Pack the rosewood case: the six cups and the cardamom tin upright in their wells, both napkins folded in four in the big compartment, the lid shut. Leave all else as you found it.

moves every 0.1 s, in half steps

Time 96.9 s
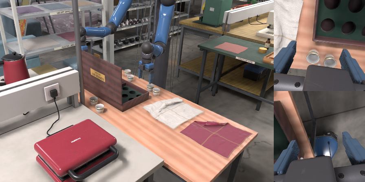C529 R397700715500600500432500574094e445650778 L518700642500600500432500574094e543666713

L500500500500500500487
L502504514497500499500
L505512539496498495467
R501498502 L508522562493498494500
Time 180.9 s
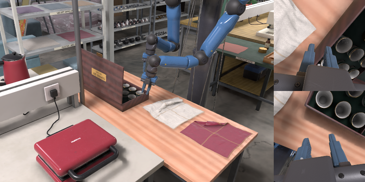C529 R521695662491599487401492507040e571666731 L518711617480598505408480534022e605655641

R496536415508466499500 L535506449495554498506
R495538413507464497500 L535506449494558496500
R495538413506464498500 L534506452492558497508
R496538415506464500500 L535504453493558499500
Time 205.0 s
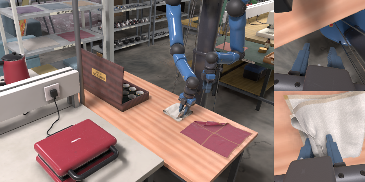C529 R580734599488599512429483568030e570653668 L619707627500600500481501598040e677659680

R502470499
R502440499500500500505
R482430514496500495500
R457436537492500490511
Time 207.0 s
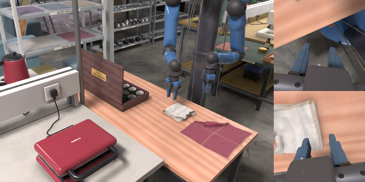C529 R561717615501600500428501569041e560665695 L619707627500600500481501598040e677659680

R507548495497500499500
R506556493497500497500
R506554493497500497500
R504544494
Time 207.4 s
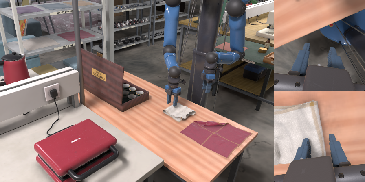C529 R563730614502600498428503569041e560665695 L619707627500600500481501598040e677659680

R504534498497500499500
R502526499
R501520502
R500518500
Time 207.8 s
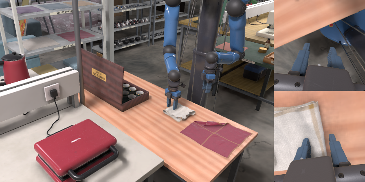C529 R563735614503600497428504569041e560665695 L619707627500600500481501598040e677659680

R500518500
R499510498
hold
hold
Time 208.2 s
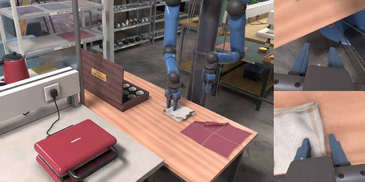C529 R563737614503600497428504569041e560665694 L619707627500600499481501598040e677659680

R503506497500500500460
R507506495
R510506492
R513508488
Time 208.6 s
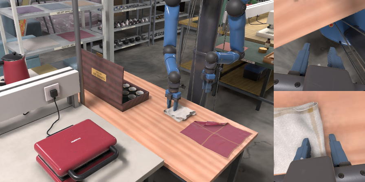C529 R564737613503600497428504569041e560665693 L618707627500600499481501598040e677659680

R513508488
R513506488
hold
hold
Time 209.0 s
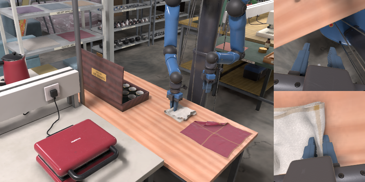C529 R566737610503600496428505569011e561664691 L619707627500600500481500598040e677659680

hold
hold
hold
hold
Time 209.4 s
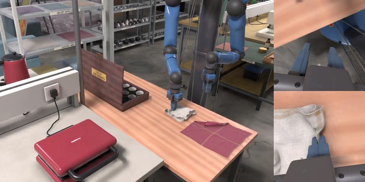C529 R566737611503600496428505569003e561664691 L619707627500600499481501598040e677659680

hold
hold
R506484498506500504500
R511458491507500508500
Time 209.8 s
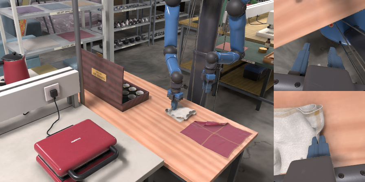C529 R566735611502600498428503569003e561664691 L619707627500600500481501598040e677659680

R515442483
R517438484
R519432484
R521426483497500499500
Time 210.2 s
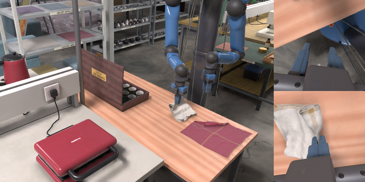C529 R570722607499600499428500569003e562663687 L619707627500600500481501598040e677659680

R522424480496500500500
R522422480493500499500
R516416485488500498500
R506416493486500497500
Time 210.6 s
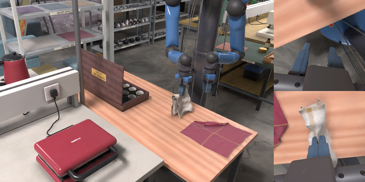C529 R575701603501600491428506569003e564662685 L619707627500600500481500598040e677659680

R487418512480500497500
R470420527476500499500
R449434540480500499500
R434450544486502502500
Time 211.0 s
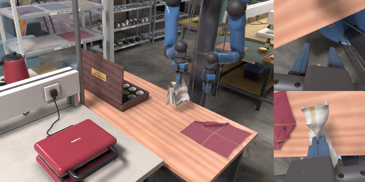C529 R567685609502597476428518567003e562665693 L619707627500600500481500598040e677659680

R421472545487502505500
R411488542489502509500
R409496541493502509500
R409500541497500510500
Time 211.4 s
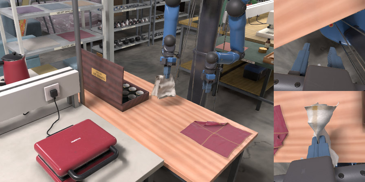C529 R548682619496595469428519566003e559667704 L619707627500600500481500598040e677659680

R410502543502502510500
R407500542504502509500
R407498542504502509500
R407500542505502511500
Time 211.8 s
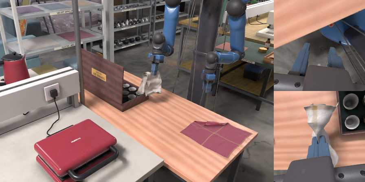C529 R527682628490595471427513568003e558667709 L619707627500600500481501598040e677659680

R407500542505502511500
R409500541505502511500
R407500542504502509500
R407500542506502509500
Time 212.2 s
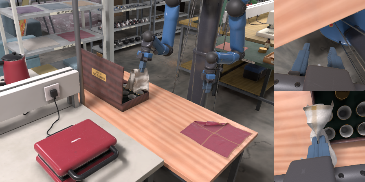C529 R510682636484595473427507568003e556667710 L619707627500600500481501598040e677659680

R407500542507502508500
R414500537506502509500
R444498523
R481500508
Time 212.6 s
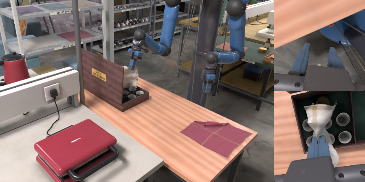C529 R493682644479595477428501569003e552667707 L618707627500600500481501598040e677659680

R498500501503500501500
hold
hold
hold
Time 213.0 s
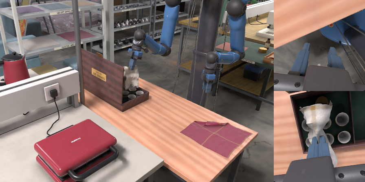C529 R493682644479595478428500569003e552667707 L619707627500600500481501598040e677659680

R500500500
hold
R502500499
hold
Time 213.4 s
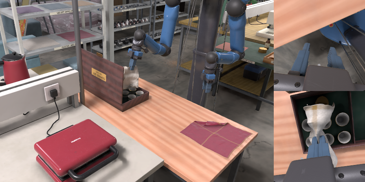C529 R493682644479595478428500569003e552667707 L619707627500600500481501598040e677659680

hold
hold
hold
hold
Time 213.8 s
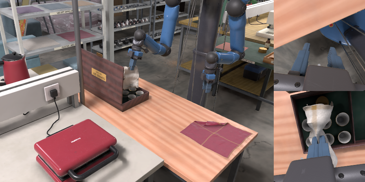C529 R493682644479595478428500569003e552667707 L619707627500600500481501598040e677659680

hold
R462498518502500504500
R422498536504502505500
R407498542506502504500
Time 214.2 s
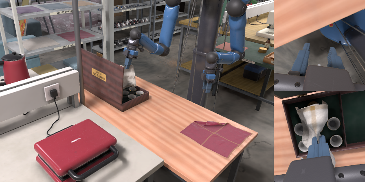C529 R485682647477595479428498570003e549667706 L619707627500600500481500598040e677659680

R409500541509502505500
R417510540509502501500
R429520537511502495500
R444530533514500488500
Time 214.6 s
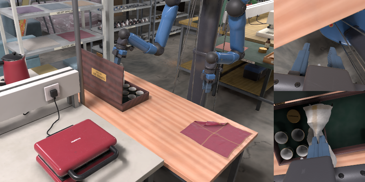C529 R465685657479597487429494570003e540664702 L619707627500600500481501598040e677659680

R460540529516500481500
R469550525514500481500
R473552524510500483500
R479548522507500486500
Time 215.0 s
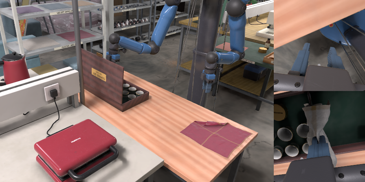C529 R458696663493600496428498569003e531662700 L619707627500600500481501598040e677659680

R480544521506500489500
R482542518505500491500
R482540518504500494500
R477540522
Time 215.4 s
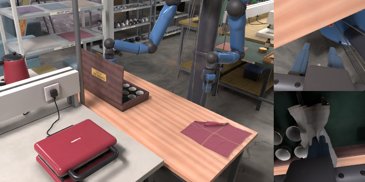C529 R454705667500600500428500569003e526660700 L619707627500600500481501598040e677659680

R472540526
R468540532500502500500
R464540534
R464540534
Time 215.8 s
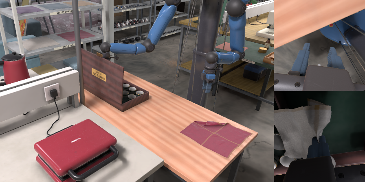C529 R446715674500600500428500570003e522658701 L619707627500600500481501598040e677659680

R468542532
R471540529
R472536526
R473534524
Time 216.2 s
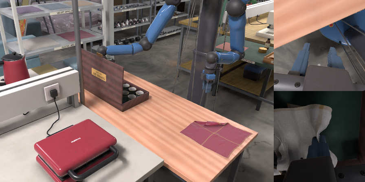C529 R440724681500600500428500570003e517656703 L619707627500600500481501598040e677659680

R476536525
R475536523
R479532522501500502525
R487520512
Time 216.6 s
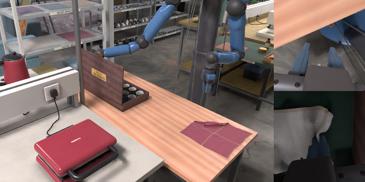C529 R435731685500600500428500570006e511652703 L619707627500600500481501598040e677659680

R497508503
R500500500500500500500
hold
hold
hold
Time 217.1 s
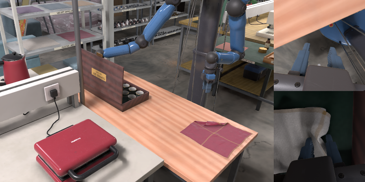C529 R435732685500600500428500570028e510652703 L619707627500600500481501598040e677659680

hold
hold
R500470500 L490500470500508500500
R505440496500498500500 L477502438500518500500
R521434478500490500500 L468504416500526500500
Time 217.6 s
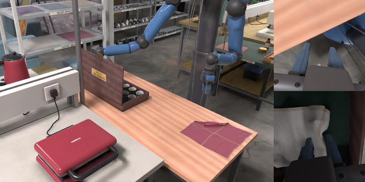C529 R435727685499600500428500569028e512653704 L617707623500600499486501599040e671662677

R543444457500482500503 L464504405500530500500
R560456439502476499500 L463504398500530500500
R569468431502472499500 L463504398500530500500
R574478427499470498500 L463504398500532500500
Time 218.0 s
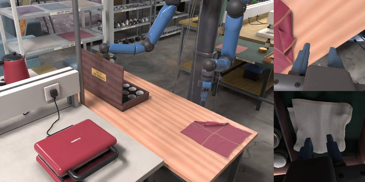C529 R447715673499600500417499556031e522658701 L608708599500600500511500599040e654667662

R576484426499470498500 L463502398498532501500
R576490426499470498500 L462502401498532501500
R576496426499470498500 L462502401500530500500
R574500427500470500503 L462504401500530500500
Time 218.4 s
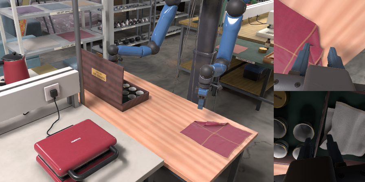C529 R461713659499600500408499538031e532661698 L601709579500600500532500595040e641666642

R574500427500470500500 L461504399498530501500
R574500427499470498500 L461504399498532501500
R574500427499468498504 L462502401498532501500
R574500427500468500500 L462502401498530501500
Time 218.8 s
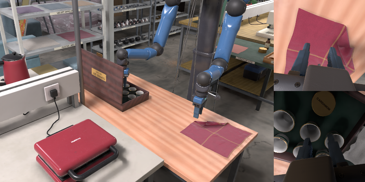C529 R480713641499600500401499512035e538663695 L591710554500600501556499583040e631660623

R574498427500470500500 L464502405498528501500
R574498427499470498500 L470502420498524501500
R574500427499470498500 L478502440498518501500
R574500427499470498500 L487502468498510501500
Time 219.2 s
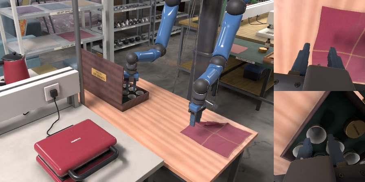C529 R496713624499600501401499489035e542662689 L584711536500600501571500571040e623649606

R575498429500470500503
R575498429498470501500
R575498429497470499504
R572498428499470498500
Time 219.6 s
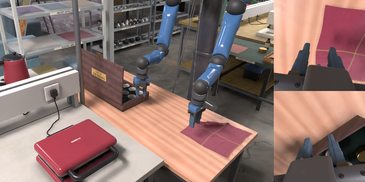C529 R510713610499600500405499469035e545660681 L584711535500600500572500570040e622648605

R572498428500470500503 L500500500
R574496427500470500500
R574496427499470498500
R574494427499470498500
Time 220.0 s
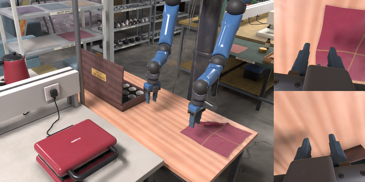C529 R529712591499600501416500445040e548654669 L584711535500600500572500570040e622648605

R569494431500472500500
R558494442498476501500
R543494457497482499500
R523496478499490498500
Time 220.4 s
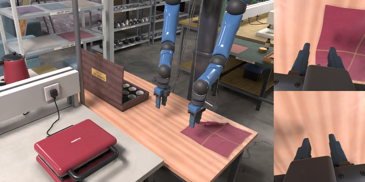C529 R542711578499600500428500431040e552647658 L584711535500600500572500570040e622648605

hold
hold
hold
hold
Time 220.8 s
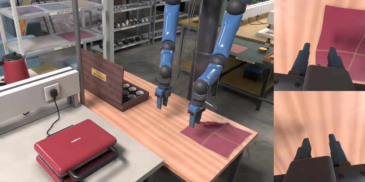C529 R542711578500600500429500430040e552646657 L584711535500600500572500570040e622648605

hold
L502500499
hold
hold
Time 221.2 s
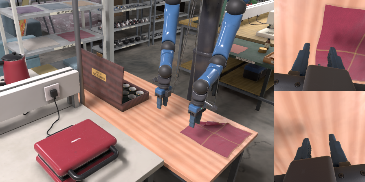C529 R542711578500600500429500430040e552646657 L584711535500600500571500570040e622648605

hold
B501504500
B502514500
B504527500
B507539500
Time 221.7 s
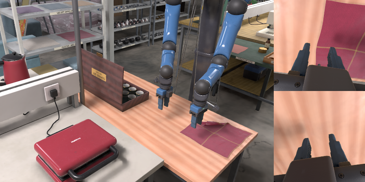C529 R546711575500600500429500430040e557646653 L587710532500600499572500570040e626648601

B509549501
B510555501
B509555500
B509551500
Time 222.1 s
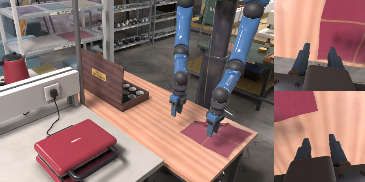C529 R562711559500600500429500430040e574646636 L603711516500600500571500570040e643648585

B508544500
B506534500
B503521500
B501508500
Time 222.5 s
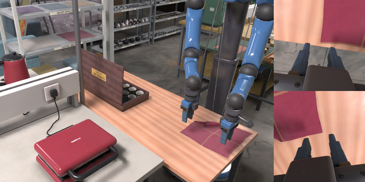C529 R576711546499600501429500430040e585646625 L618711503499600500571500570040e655648574

hold
hold
R497504503 L497502503 B500501500
R502518499e500518500 L502518499e500518500
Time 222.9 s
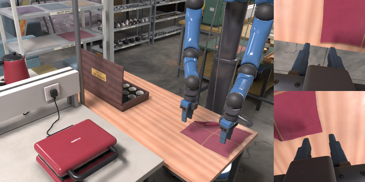C529 R575711547500600500429500430040e585646625 L616711504500600500571500570040e655648574

R505532496e500536500 L505534496e500536500
R505538496e500542500 L505540496e500542500
R499530498e500532500 L500530500e500532500
R497514503e500518500 L497514503e500518500
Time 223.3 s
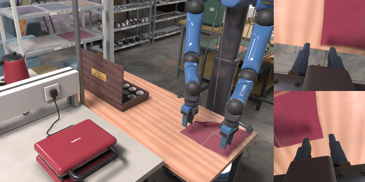C529 R577718545500600500429500430040e586654625 L618718503500600500571500570040e656656573

hold
hold
hold
hold
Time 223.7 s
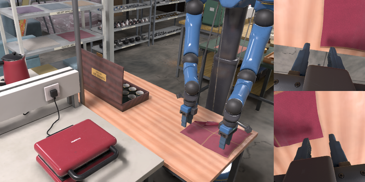C529 R576719546500600500429500430040e586654625 L617719503500600500571500570040e655656574

R501528497500498500500 L505526502500498500500
R498552501500496500500 L507550508500496500500
R498558501500496500500 L509560511500494500500
R498554501500496500500 L508554510500494500500
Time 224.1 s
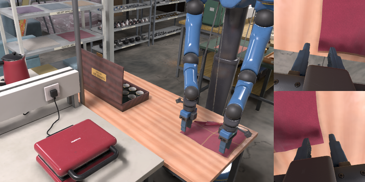C529 R576728546500600500430500428040e586653623 L619728505500600500569500572040e656657574

R500542500500496500500 L505542507
R500528500 L503528501
R500522500 L500522500
R501520502 L501518502
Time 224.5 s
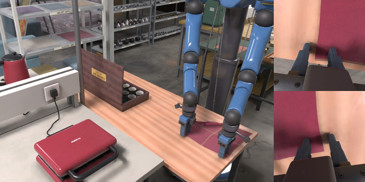C529 R576735546500600501432500427040e585650620 L620735505500600500568500573040e656656573

R500510500 L501510502
hold
hold
R500504500500500500460 L500504500500500500460
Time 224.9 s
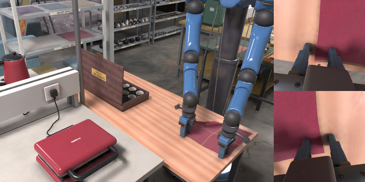C529 R576737546500600500432500427040e585649619 L620737505500600500569500573040e656656573

hold
hold
hold
hold
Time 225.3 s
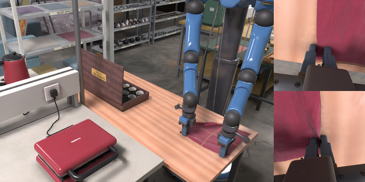C529 R576737546500600500432500427011e585649619 L620737505500600500568500573018e656656573

hold
L503508503502500499500
hold
L503508501
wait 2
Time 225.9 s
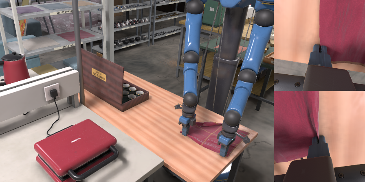C529 R576737546500600500432500427002e585649619 L619736505500600500568500573004e656656573

R494480507499500503500 L497484508498500501500
R491456515495500504500 L491458515497500503500
R489442520495502504500 L489444520497500503500
R488436524495502504500 L486438523495500504500
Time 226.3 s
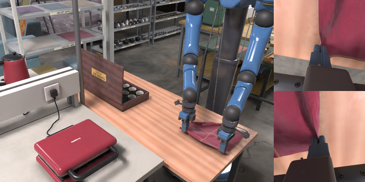C529 R574729548498600498431497427002e586657628 L618729507498600498568503573002e657660578

R486436525494500507500 L485438526495500504500
R483436526492500507500 L482438525495500504500
R480434530491500510500 L478434526491500510500
R477430533488500513500 L476430531486502514500
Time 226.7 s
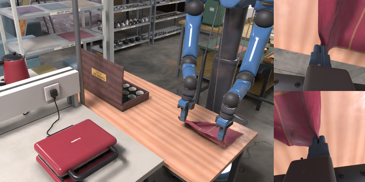C529 R571715554492599491432488428002e586663638 L613715513493599493568510573002e659664585

R475426538484502515500 L473426539483502516500
R472424544483502516500 L470424542483500516500
R471424546483500518500 L469424545483500518500
R469424545483500518500 L467426546483500518500
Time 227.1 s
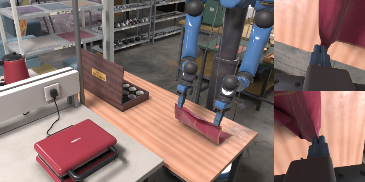C529 R565698563481596479434471431002e588669649 L607698522481596480566528570002e662669595

R469426545483502518500 L466428544483502518500
R470428542483502518500 L467428541483502516500
R473434539484502515500 L473432539484500515500
R476440536486500514500 L475438534486500514500
